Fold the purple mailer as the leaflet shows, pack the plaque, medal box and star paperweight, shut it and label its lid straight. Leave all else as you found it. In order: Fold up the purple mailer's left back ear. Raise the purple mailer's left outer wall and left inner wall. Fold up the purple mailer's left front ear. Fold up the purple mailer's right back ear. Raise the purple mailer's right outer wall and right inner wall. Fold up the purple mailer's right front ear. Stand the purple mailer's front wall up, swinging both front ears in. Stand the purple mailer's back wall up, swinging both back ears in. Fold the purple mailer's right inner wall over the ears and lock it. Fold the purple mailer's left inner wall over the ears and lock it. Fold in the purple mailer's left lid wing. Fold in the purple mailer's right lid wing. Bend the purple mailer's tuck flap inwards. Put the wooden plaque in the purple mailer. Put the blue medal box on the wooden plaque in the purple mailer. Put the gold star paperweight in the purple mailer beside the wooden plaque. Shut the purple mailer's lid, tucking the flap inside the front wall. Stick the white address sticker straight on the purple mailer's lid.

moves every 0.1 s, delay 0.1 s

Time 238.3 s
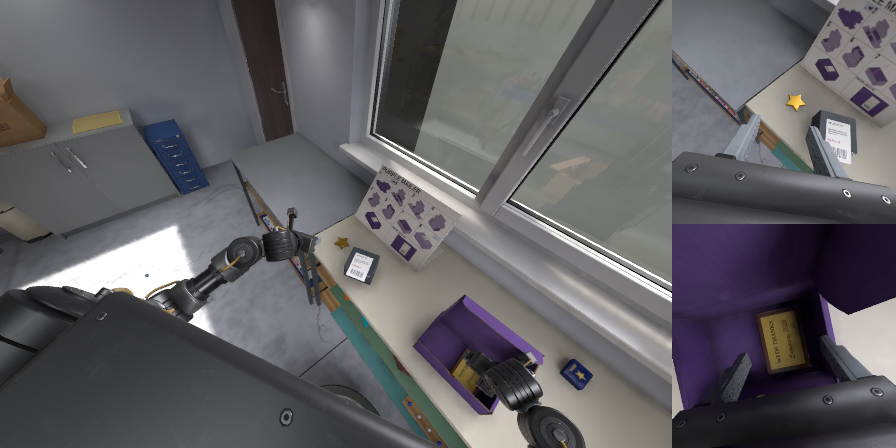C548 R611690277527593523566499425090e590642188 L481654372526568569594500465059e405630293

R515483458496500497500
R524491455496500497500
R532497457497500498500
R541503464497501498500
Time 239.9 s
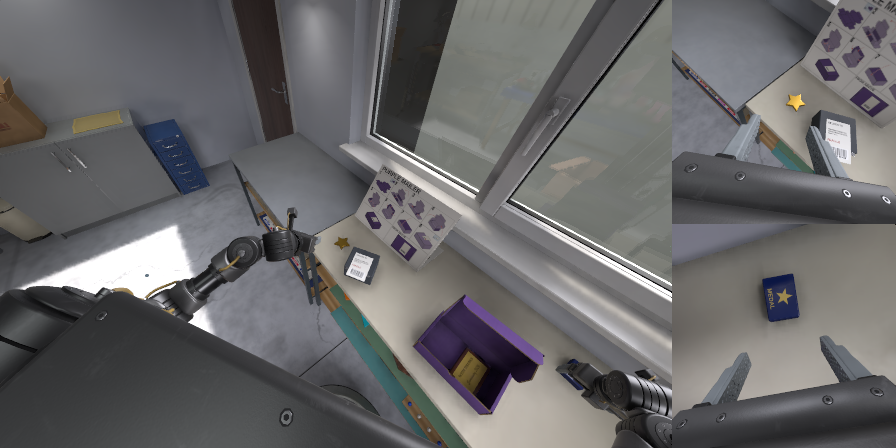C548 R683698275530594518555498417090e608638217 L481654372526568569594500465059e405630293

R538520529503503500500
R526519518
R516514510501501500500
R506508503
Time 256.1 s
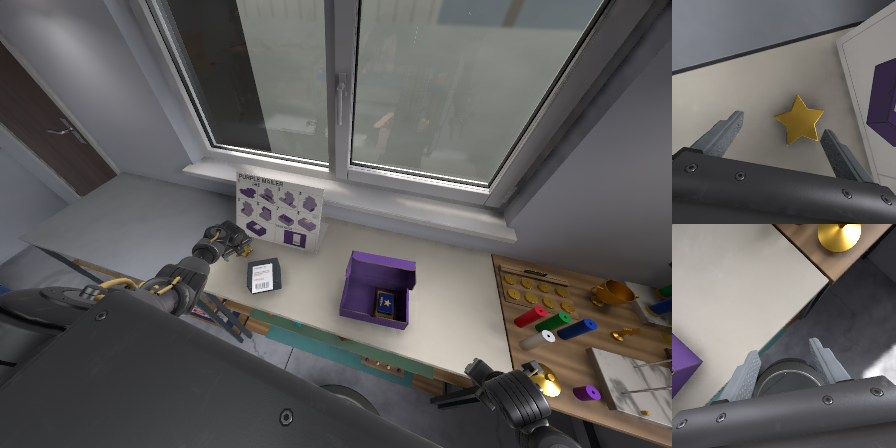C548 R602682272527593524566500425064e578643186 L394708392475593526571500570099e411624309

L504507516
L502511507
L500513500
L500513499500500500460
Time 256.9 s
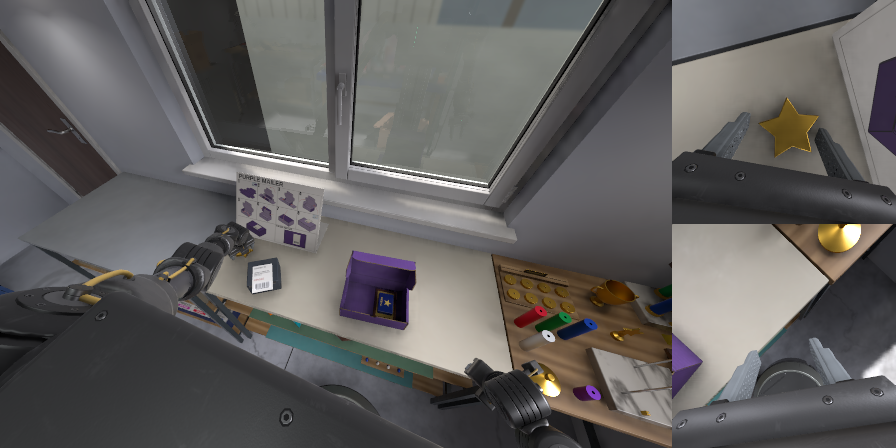C548 R602682272527593524566500425064e578643186 L395715396475593525571500570070e419619319

hold
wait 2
L500499500500500500493
L500499500500500500504
hold
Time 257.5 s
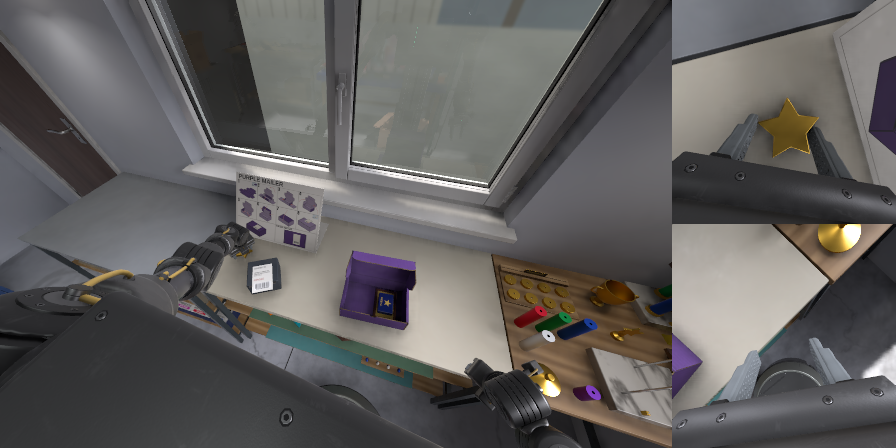C548 R602682272527593524566500425064e578643186 L395715396475593525571500570066e419619319

hold
hold
hold
L500498500
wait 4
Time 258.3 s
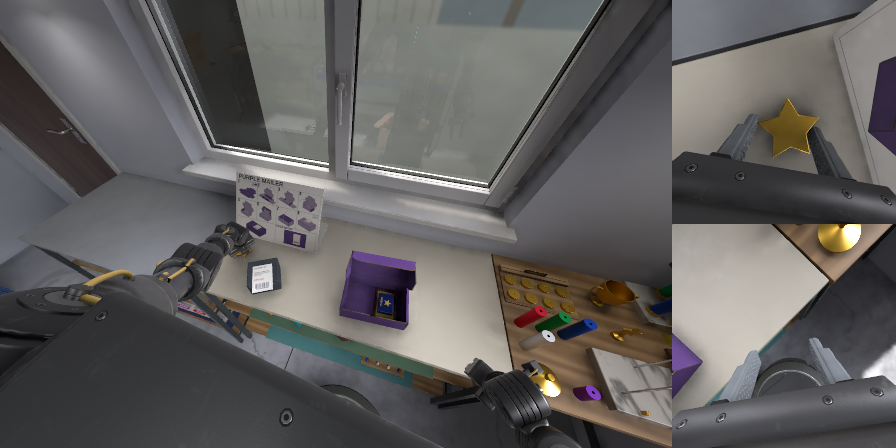C548 R602682272527593524566500425064e578643186 L395714396475593525571500570066e419619319

L501487499
L504473498501500500500
L511458494502500499500e471517463
L520451489503501499500
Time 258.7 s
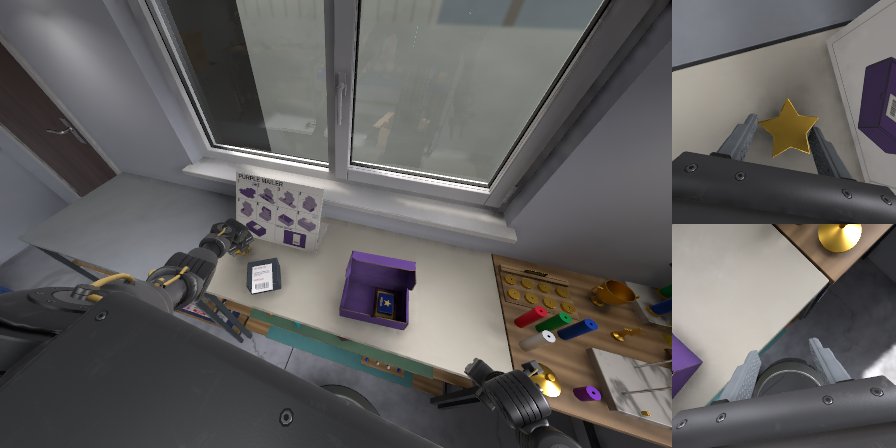C548 R602682272527593524566500425064e578643186 L397706395475593526571499570066e413623310

L530450483504502499500
L541455476505503499500
L549464470506503498500
L553471466505503497500
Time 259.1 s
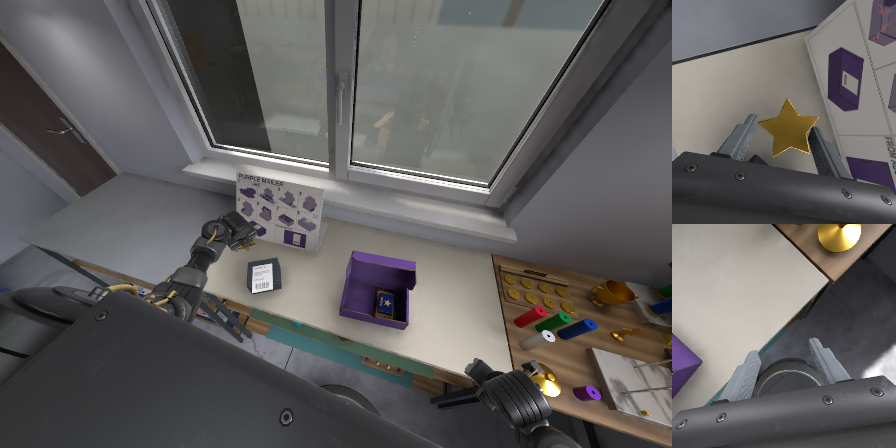C548 R602682272527593524566500425064e578643186 L411689387477592533574494567066e411632295

L555478463504504497500
L557483462503505497500
L558487460503505497500
L559490459502505496500
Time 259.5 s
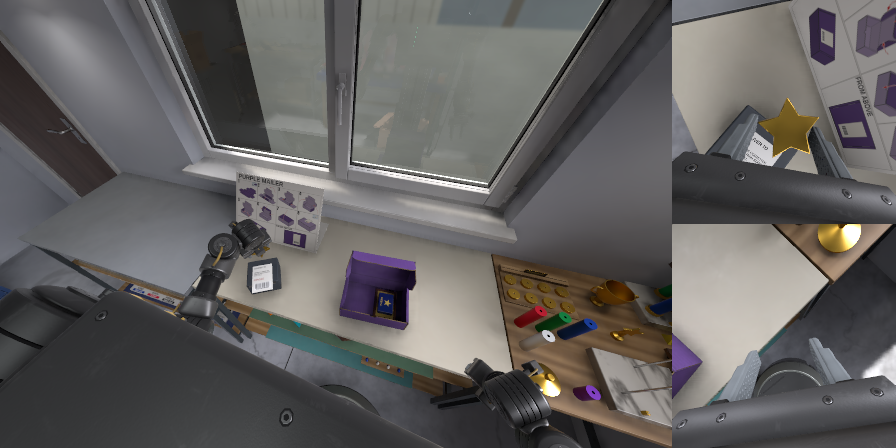C548 R602682272527593524566500425064e578643186 L432681373483591539577488563066e421641280

L558493458502506496500
L558495458501507496500
L558496457500508497500
L558497457499509497500e514505480
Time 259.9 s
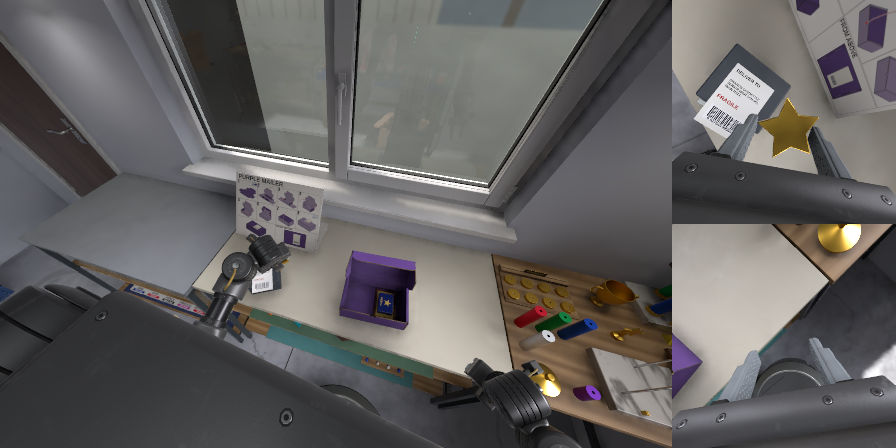C548 R602682272527593524566500425064e578643186 L454679357490590542581483556066e425644269

L558499457498510497500
L559500458498510497500
L560502459497510497500
L561502460497511498500
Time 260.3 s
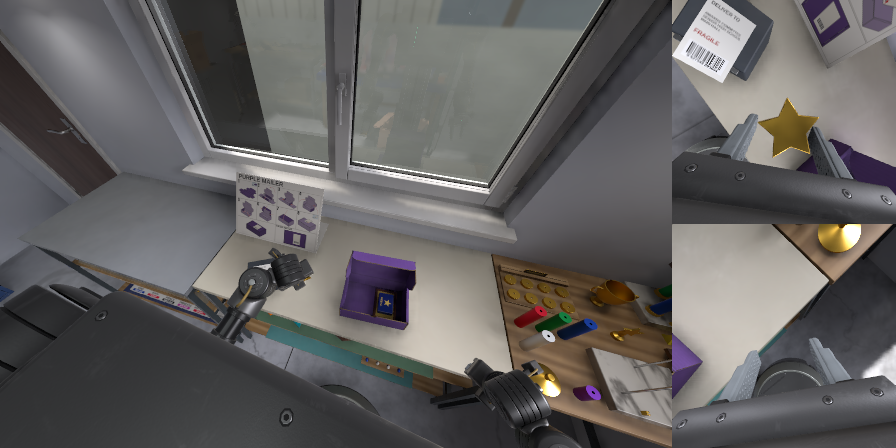C548 R602682272527593524566500425064e578643186 L476679341498592540587482545066e429645265

L562504463496512499500
L564506467497513501500e526502514
L565510475497513503500e533501524
L565514485497512505500
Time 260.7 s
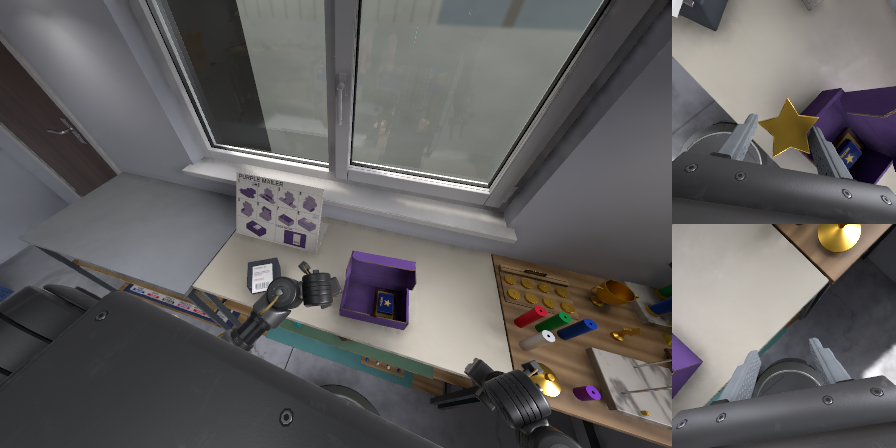C548 R602682272527593524566500425064e578643186 L501681329504593536594484531066e437646271

L563519497497509507500
L559521507499506509500
L548520514500503509500
L536517516501502508500
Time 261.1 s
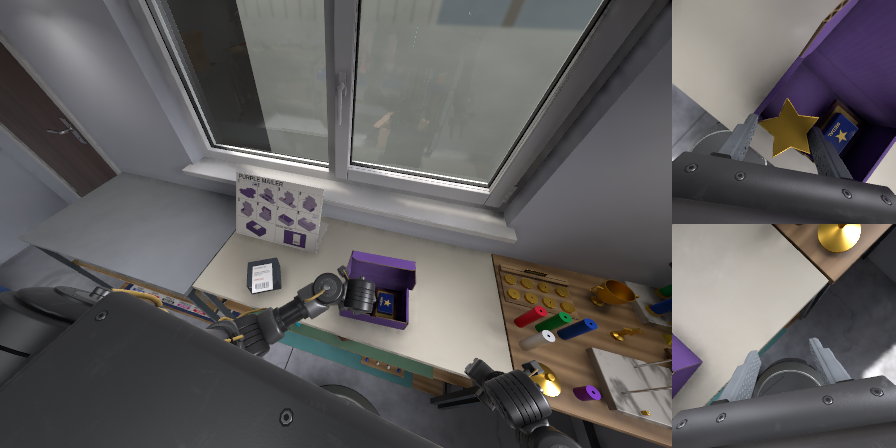C548 R602682272527593524566500425064e577643186 L522689330496594535597496523066e454641288

L520511511501501505500
L507504505
hold
L499499500
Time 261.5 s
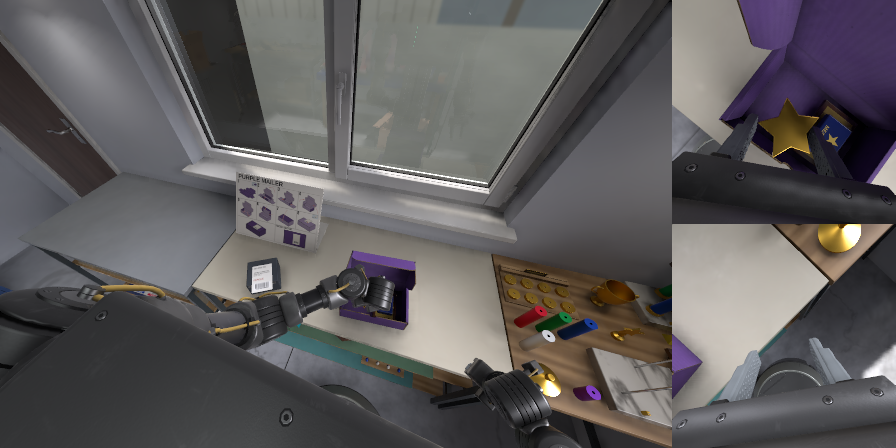C548 R602682272527593524566500425064e577643186 L527692333492593535598500522066e460638294

hold
L499504506
L495511516
L494523519
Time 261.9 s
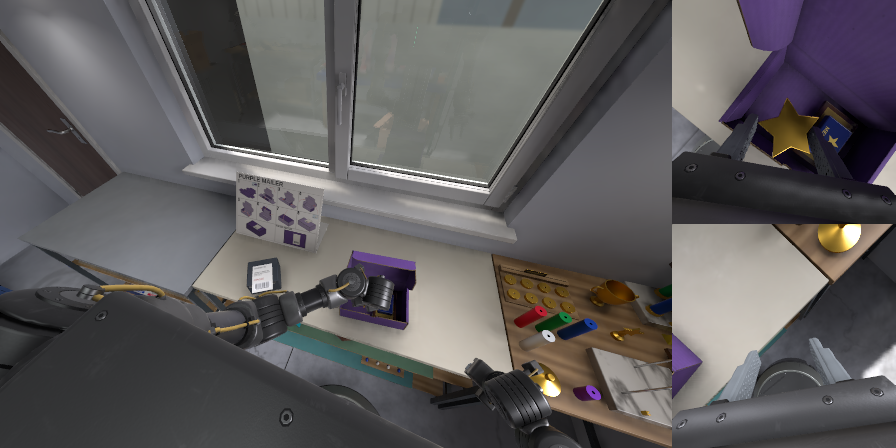C548 R602682272527593524566500425064e577643186 L527693334492593535598500522066e460638295

L495536512
L498542503
L499539500
L501528499
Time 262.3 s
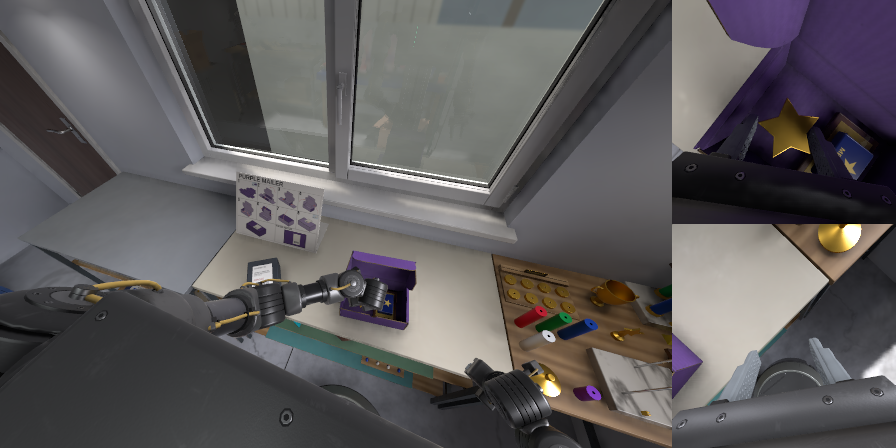C548 R602682272527593524566500425064e577643186 L526708339491593535597500522066e460634303

L500517499e506496505
L500508499
L500504500
L500502499499499500510
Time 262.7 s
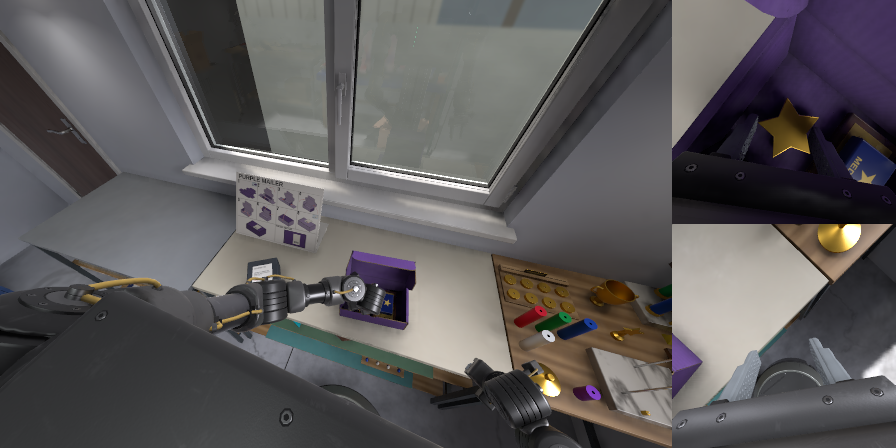C548 R602682272527593524566500425064e577643186 L525713338492593535598500522066e461633304

L501500500500499500508
L500499499500500500500
hold
L499500500
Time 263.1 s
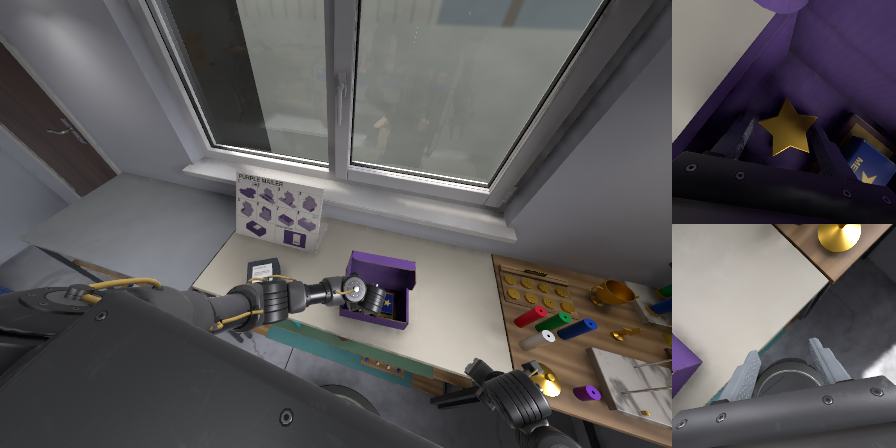C548 R602682272527593524566500425064e577643186 L525713339492593535597500523074e461633305

hold
hold
hold
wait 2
R494499517506498501460 L500491499
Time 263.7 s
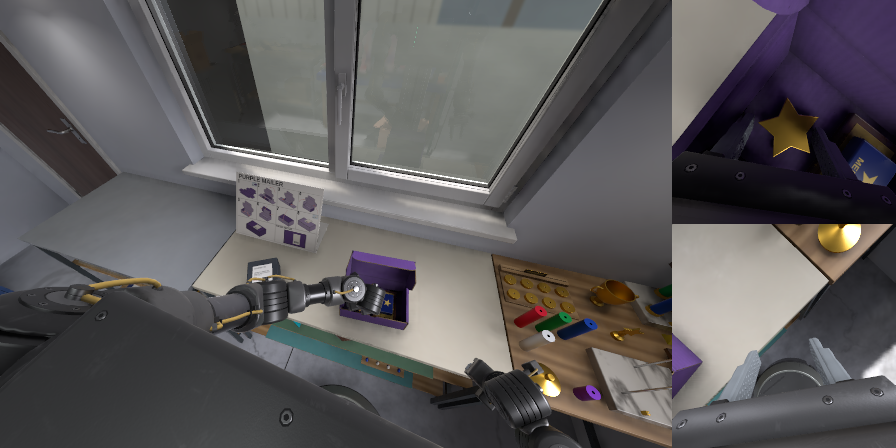C548 R602682272527593524566500425064e577643186 L525713339492593535597500523074e462633304

R487499536511495502460 L500480498
R480500554516486504460 L500470498500499500500
R476502563517477507460e540496526 L500466498500500500480
R471504566515471510460e515503539 L502465497501502498500
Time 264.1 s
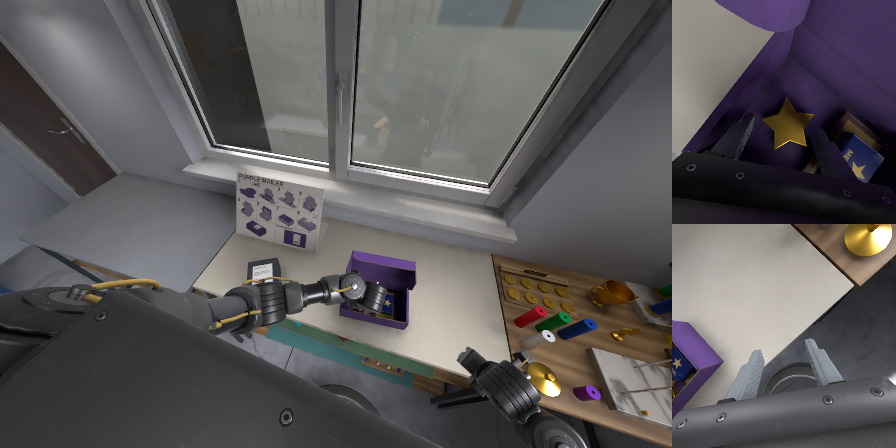C548 R598682284523590536571510430047e591642190 L526707338492593535597500523074e460634303

R467505564512469513468e503506551 L504466493503505496500
R463507561507471516500 L511461485507513491500
R462511559503474518500 L520452476511523485500
R464517551499480518500 L526446471512532482500
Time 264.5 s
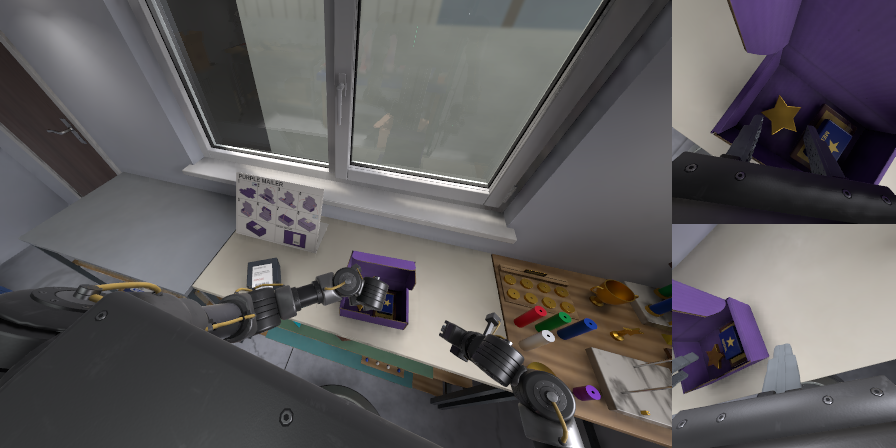C548 R586684308491584553588532465000e596643208 L528693335500592539599493515054e455637300

R468521541497486515500 L526445471513537483500
R474522527497492511500 L522446476512541486500e476452566
R481520516498496506500 L516447483511542490500e480446564
R490514506 L511447493510543496500e485451551
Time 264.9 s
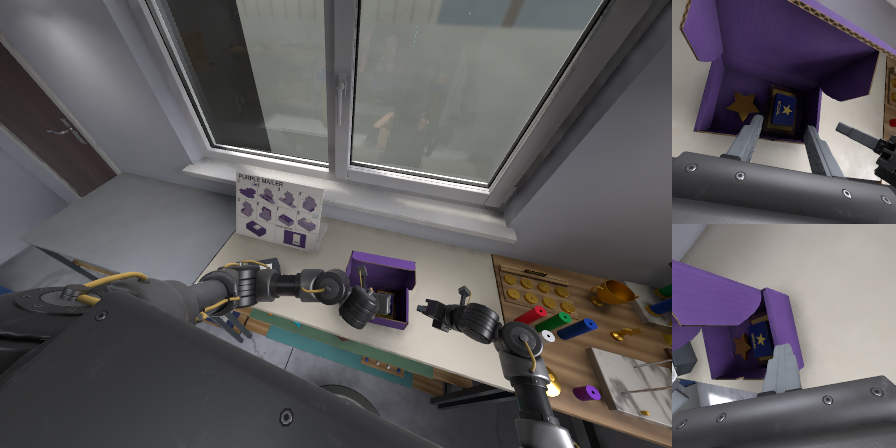C548 R572692325463581546585549482000e595641231 L538669324544579544588473461054e441621322

L507447501511544500500e490451542
L503450511512544506500e498443544
L499454521512542510500
L497460530512541514500
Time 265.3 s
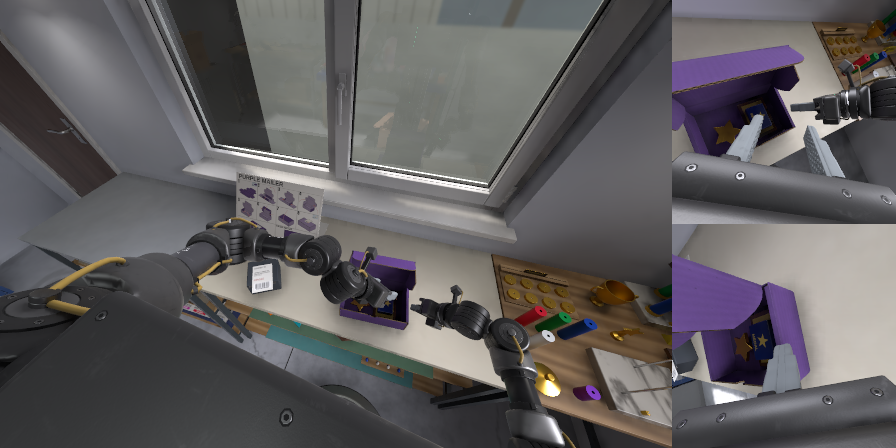C548 R571695326462580546585550482000e594641232 L541650325562574524552484416054e439601339

L494467537513540516500
R500500500 L494478540512536517500
L494490541511530515500
L497505540509524512500
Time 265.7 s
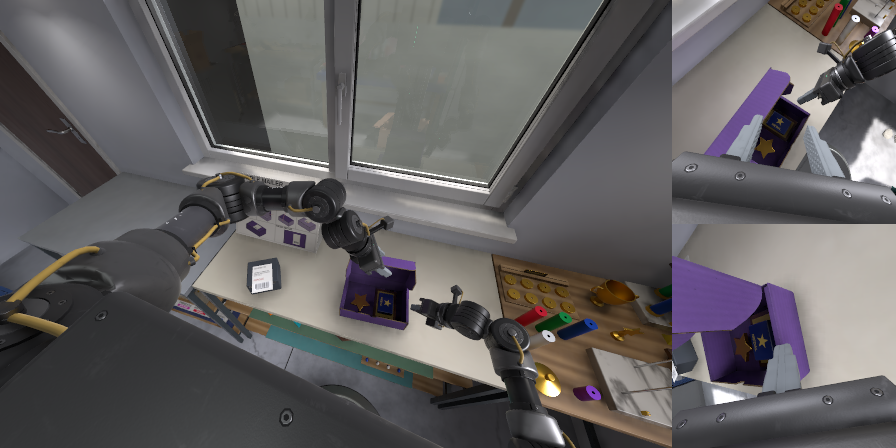C548 R571695326462580546585550482000e594641231 L539638339554584507505505400054e442581347

L499518539508519510500
L500527533505512507500
L502529525503506504500
L501523515502502501500
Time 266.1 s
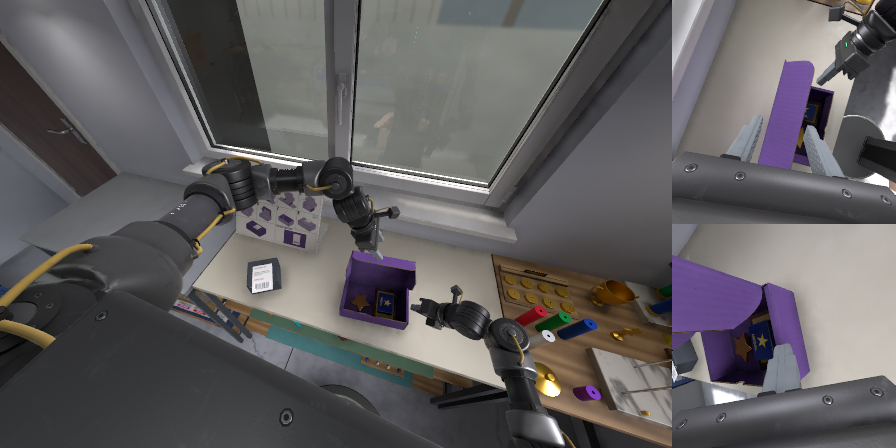C548 R571695326462580546585550482000e594641232 L538644352545589503482513402054e446579348

hold
hold
hold
hold
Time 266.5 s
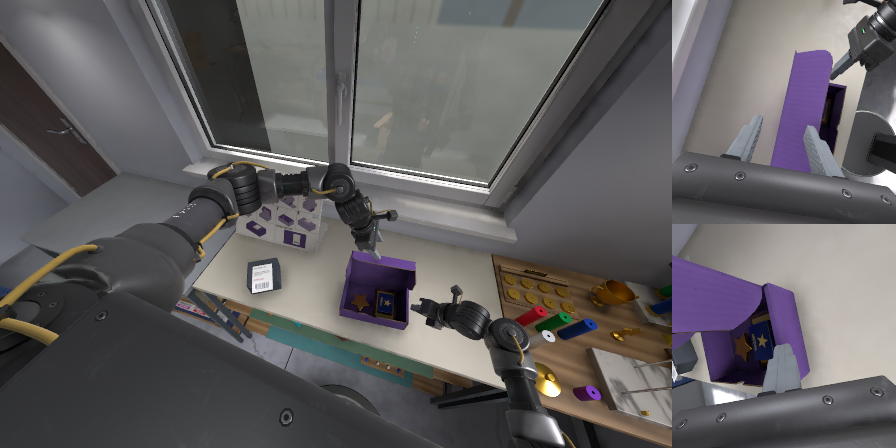C548 R571695326462580546585550482000e594641232 L538650356544590504480514403054e447581347

hold
R501501500 L500501500
hold
R501500500
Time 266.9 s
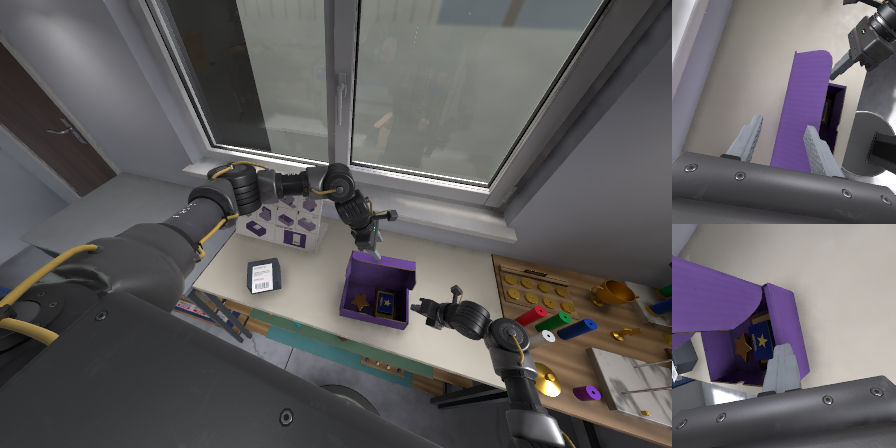C548 R571695326462580546585550482000e594641231 L538650356544590504480514403054e447581347

hold
hold
hold
R498504502 L500514496496501501500
R496508503500501500500 L499527492492501502500
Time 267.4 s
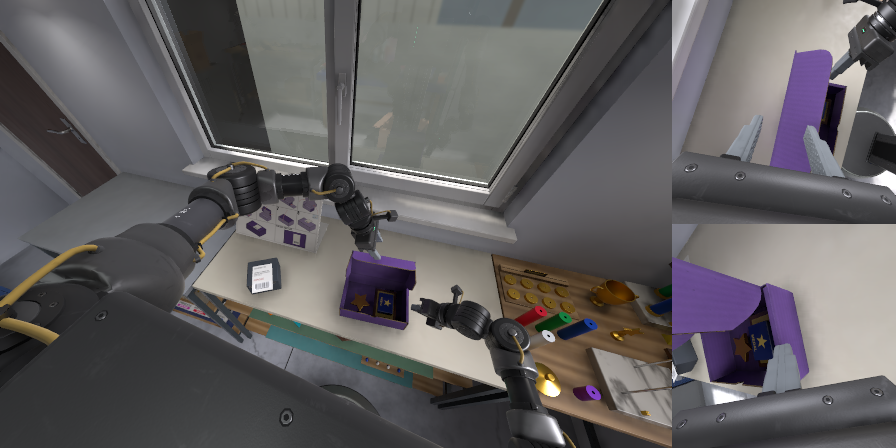C548 R571695326462580546585550482000e594641232 L538650356544590504480514403054e447582347

R496509503 L497532485491501502500
R498508502 L496527481492500502490e502513495
R498506501 L495526478495500502500
R499506500 L495525479497500501486
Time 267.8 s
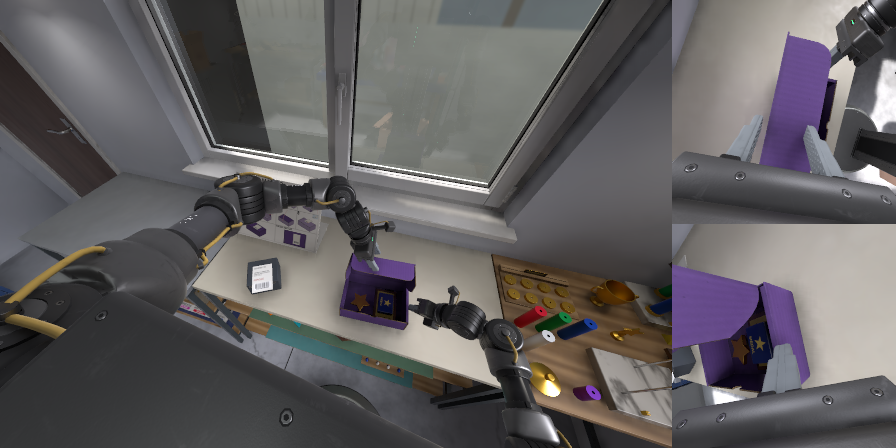C548 R570698328462580546585550482000e593641232 L537662349542591493479502402044e449588345

R499506500 L496525482
L496524486500500500500
L496523485508500499500
L495523480516500497500
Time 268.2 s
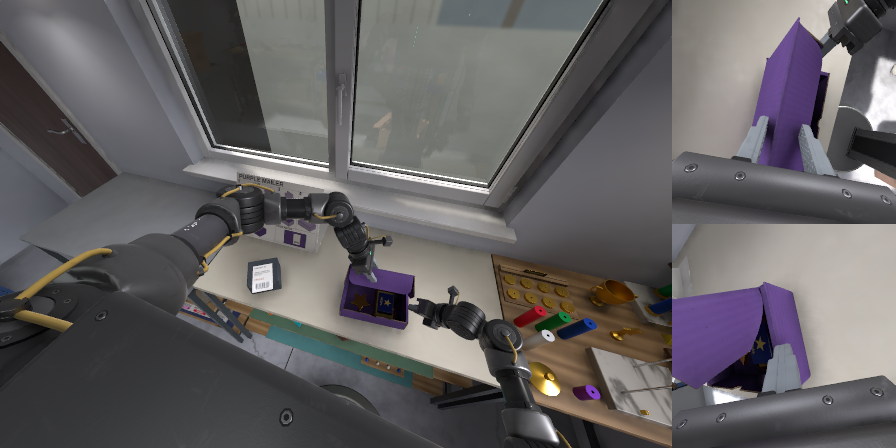C548 R570698328462580547584551482000e593641233 L536669343542590492479501402040e448593344

L495524477522500495500
L494525477522501495500
L494530476521501496500e483532479
L497527483520500495500e485529479
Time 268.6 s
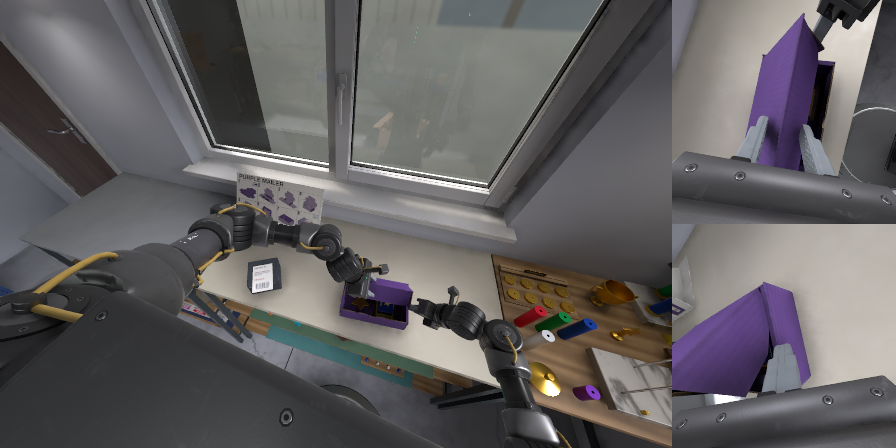C548 R570698328462580547584551482000e593641233 L534679334548586520480533408041e440605336

L498525488518499496500e489524481
L497522491514500497500
L497519495511500498500
L498517496506500499511
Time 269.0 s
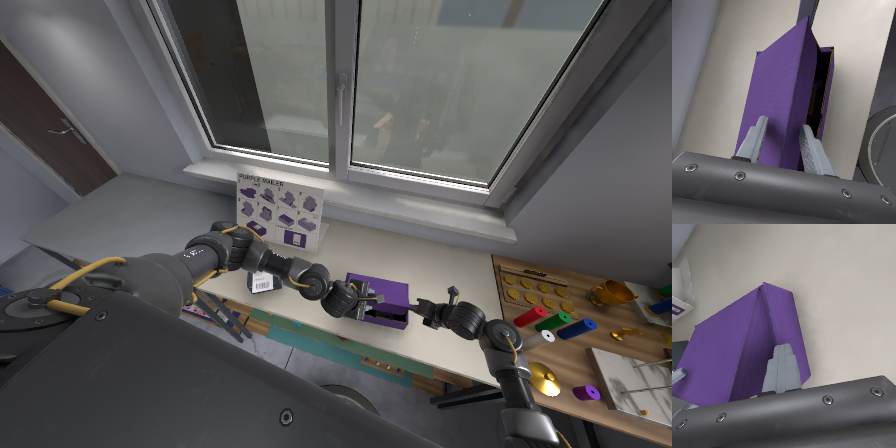C548 R570698328462580547584551482000e593641233 L533687329552578536481552416041e437613330

L498515496499499501500
L498513493492499502525
L497513491485499503500
L497513489482500504528
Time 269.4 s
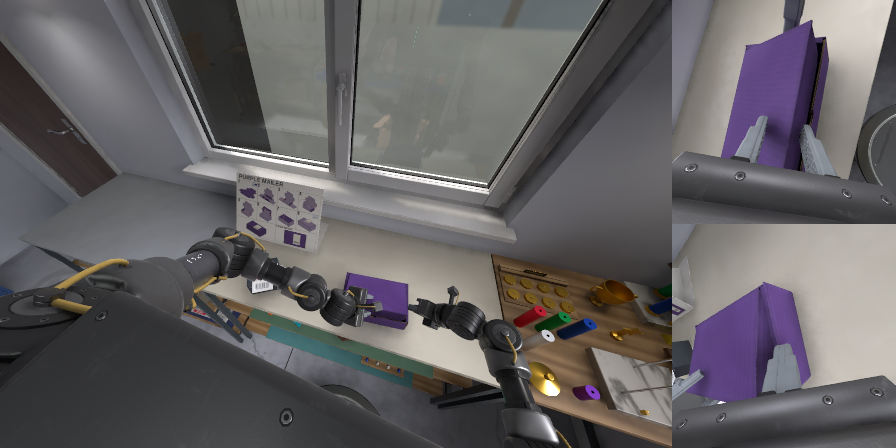C548 R570698328462580547584551482000e593641233 L533692326550581531481545413057e437615328

L497512492481500505500
L498511493481500505500
L499510496485500504500
L500510498489500503500
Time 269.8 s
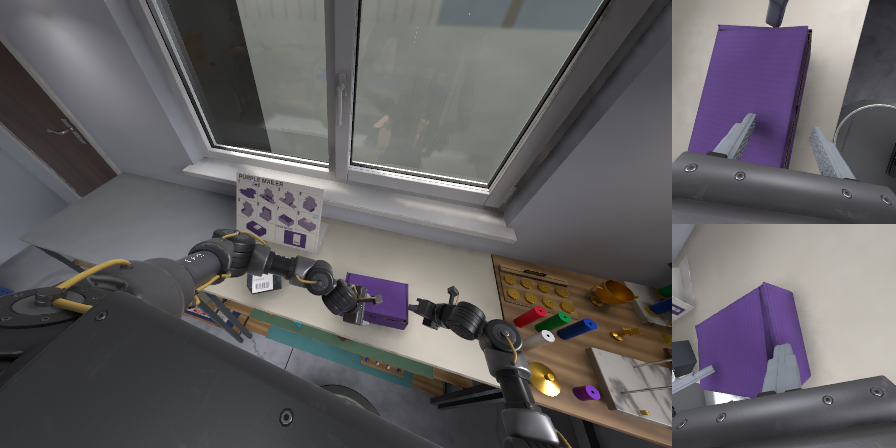C548 R570698328462580547584551482000e593641232 L532696323546588511480523405070e439615328

L500510500
L501508501
L501506501499500500500
hold
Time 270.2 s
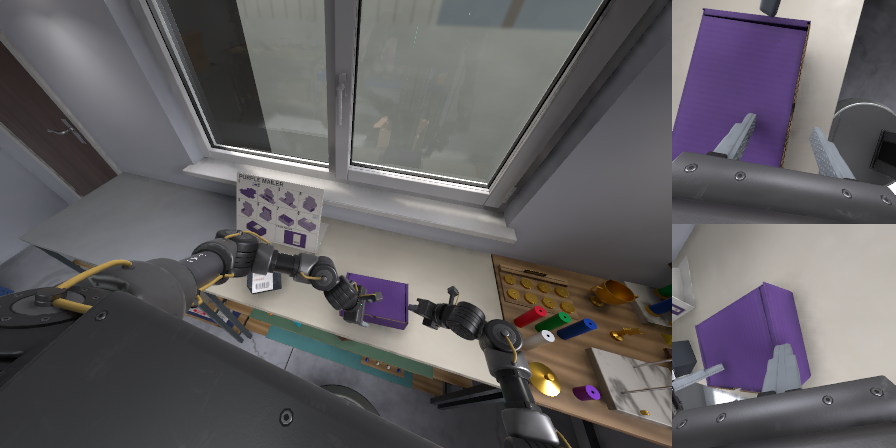C548 R570698328462580547584551482000e593641233 L532699323545589507479518404070e441615328

hold
hold
R500501500499499499500 L500493501e501494506
R502495499499498499500 L500482501500500500460
R505487495 L500468502500500500500
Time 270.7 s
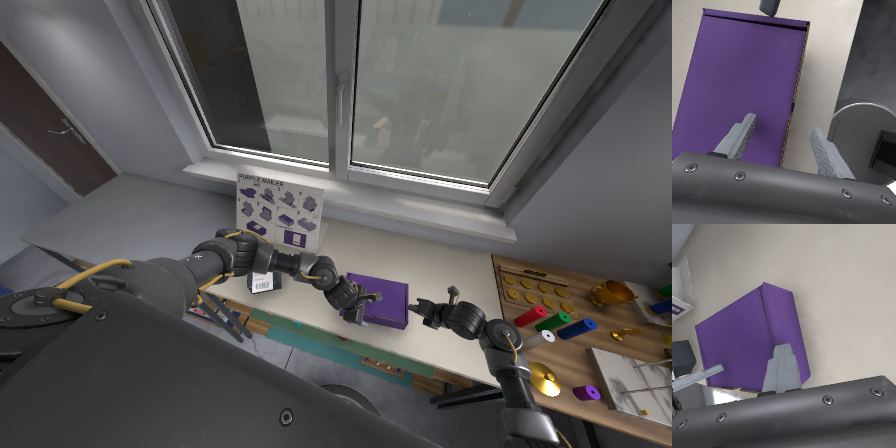C548 R570697327462580546585550483000e593641232 L531696322545589507480518404070e440614329

R509480490 L497458499
R511477485 L492446498501499499500
R511478485 L485440496501497498500e485472518
R507485491 L476441496503495497500
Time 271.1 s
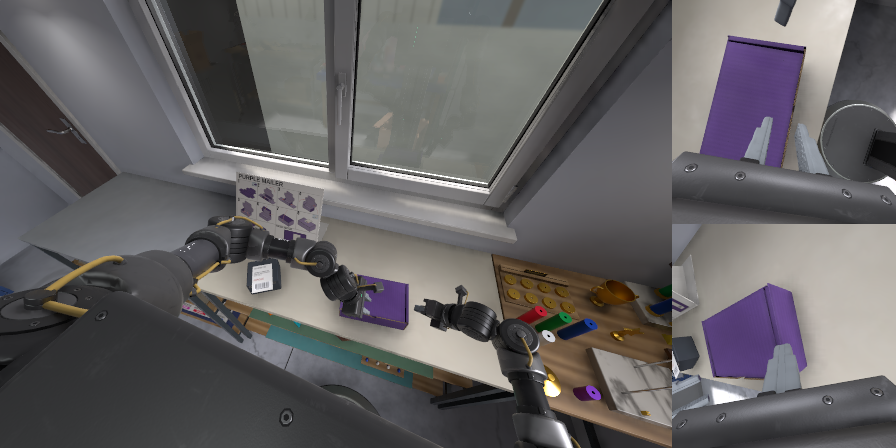C548 R574689323462581546585550483000e597641230 L529677322546588508481519404030e436606335

L467449496505495496500
L456460494508494494500
L450470493511494493500
L449482492512494493500
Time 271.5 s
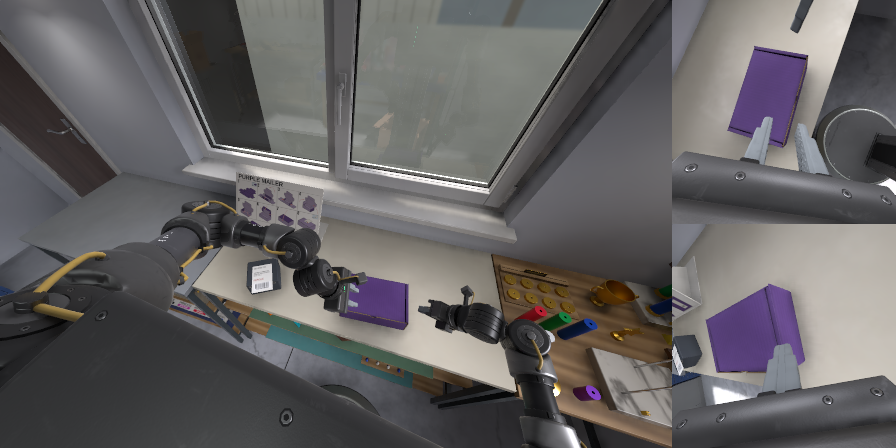C548 R574688322462581545585550483000e597640229 L516662320550585518489527404030e426600337

L455491493511495493500
L463497496510496495500
L468500499510497496500
L471501500510498497500
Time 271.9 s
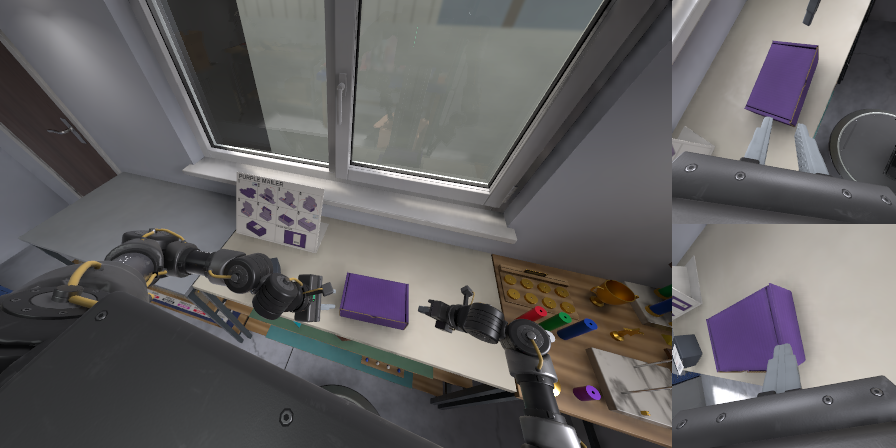C548 R575688322462581545585550483000e598640229 L499658317555576534498542409030e394608313

L469504501511498497500
L462506502514498496500e459510422
L453510502517497496500e461498428
L443514504521496496500
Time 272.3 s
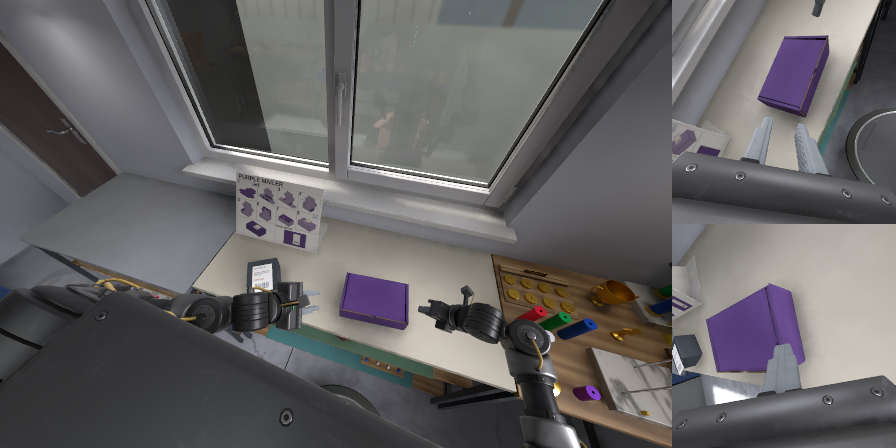C548 R574688322462581545585550483000e598640229 L485660317558567546502556417030e378612285

L436518505524496496500
L432522507527497497500
L431524508529497498500
L433525509529498500500
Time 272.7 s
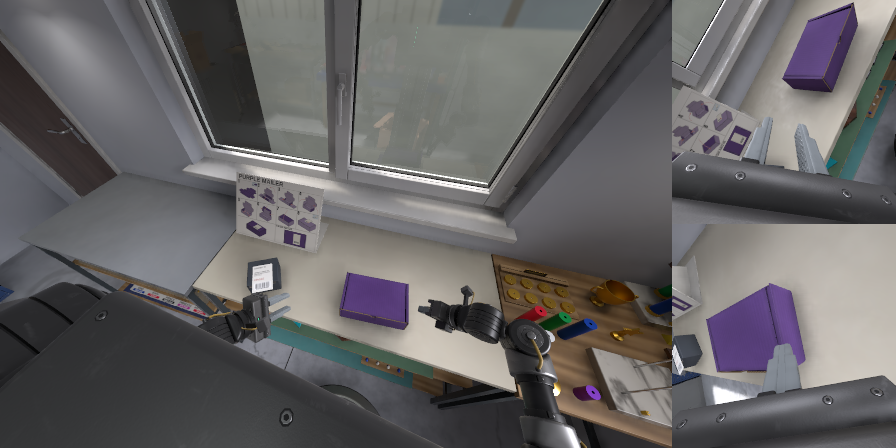C548 R574688322462581545585550483000e598640230 L465666319559549564507576435030e369605272

L433527511529498501500
L436528515528499502500
L439531518528498503500
L449530520524498504500
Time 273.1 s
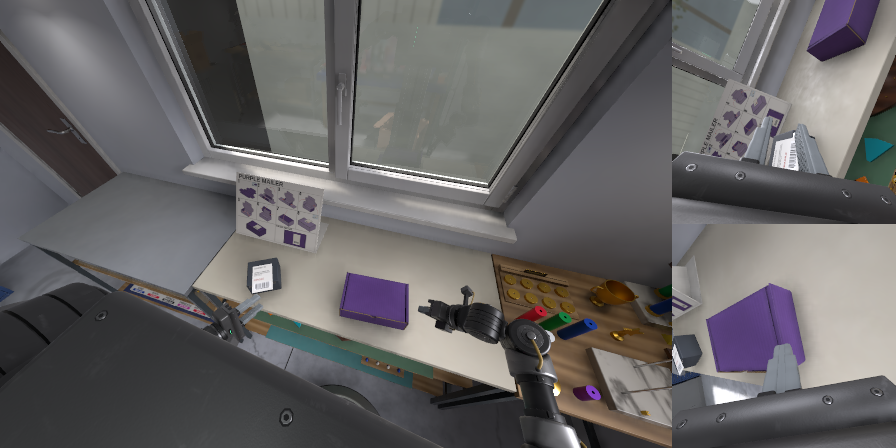C548 R574688322462581545585550483000e598640229 L437678324557519580507596472030e370609261

L462529520519498505500
L478524518513499504500
L491520515507499503500
L498512509
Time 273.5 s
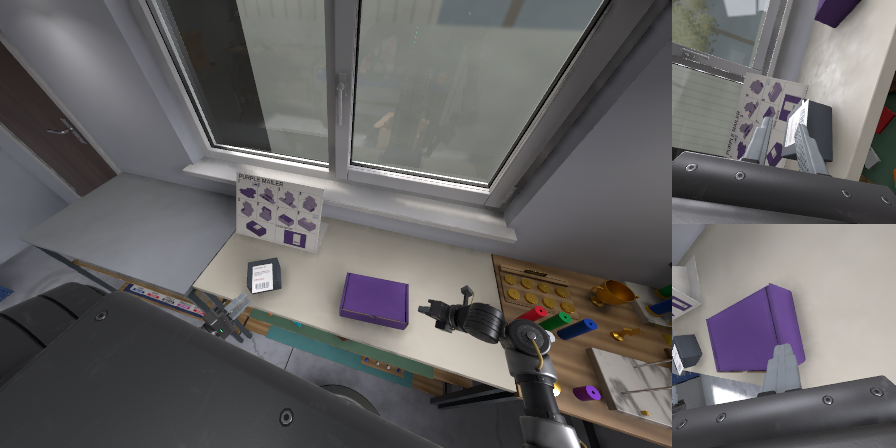C548 R574688322462581545585550483000e598640229 L427687331556506583502600491030e381622257

hold
hold
hold
hold
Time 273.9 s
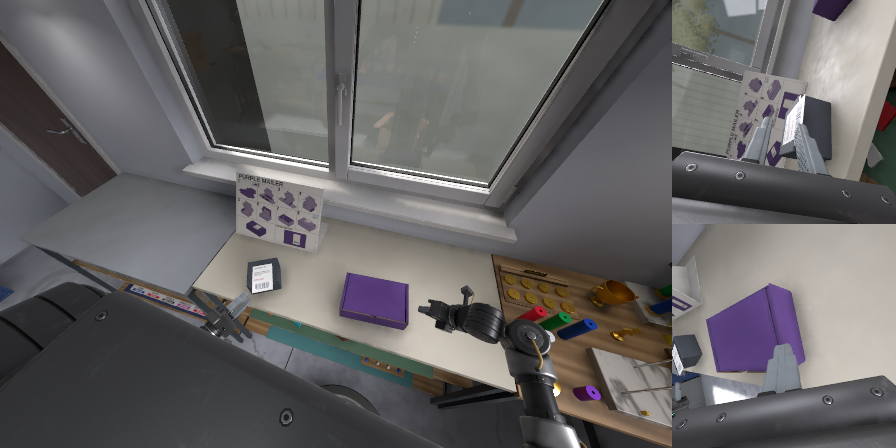C548 R574688322462581545585550483000e598640229 L427689332555506583502600491030e382623257

L504510504500498500500
L507519508
L510522512500498500500
L510517514
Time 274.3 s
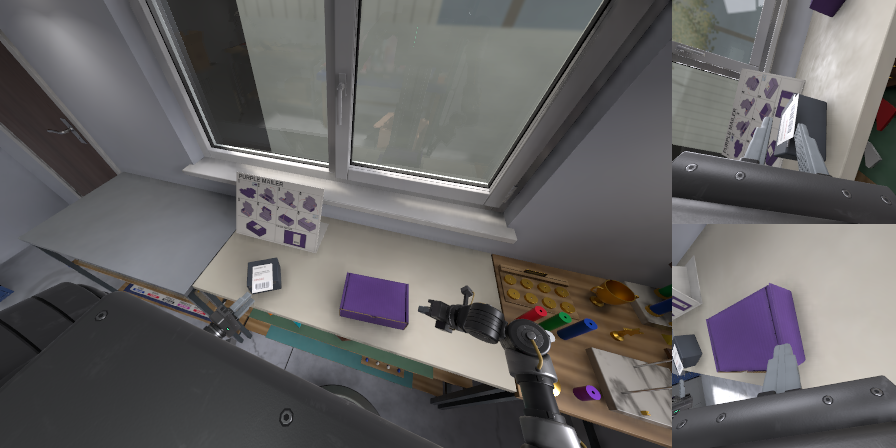C548 R574688322462581545585550483000e598640229 L429694334554506584502600491030e388628258

L511510516
L511505517
L510502517
L509501515500500500470
